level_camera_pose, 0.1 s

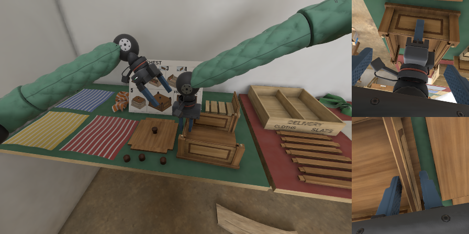R 44 431 492, 0 100 0, -98 0 21, 28. L -52 279 507, 58 78 -23, 37 0 93, 110. Camera 503, 0 60 80, 100 0 0
R511608373500600500402500521028 L487570377558578477537500593110

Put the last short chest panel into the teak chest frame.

R511607373
